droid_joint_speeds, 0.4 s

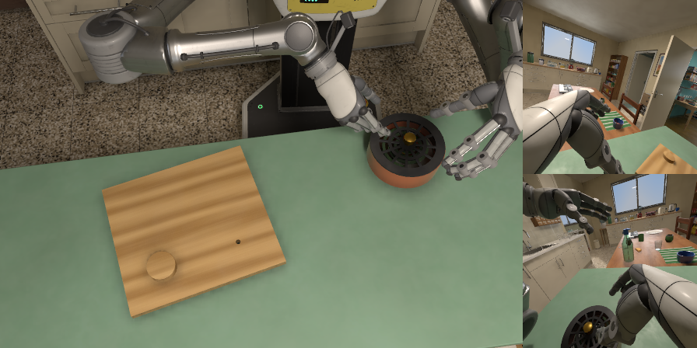R joints 84 54 -63 128 -124 57 -64, 487 59 190, -5 71 -70, 100 7 0, 42, tips 12 11 134, 17 91 136, 6 47 80, -11 43 71. L joints 53 29 0 124 56 -91 69, 636 112 344, 12 -78 -61, -97 2 -23, 104, tips 9 10 133, 25 -112 135, 6 -113 135, -11 -113 131. Torso joints 607. Camera 1055 -160 1025, -47 -2 -88, 2 100 -3

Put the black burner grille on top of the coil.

done
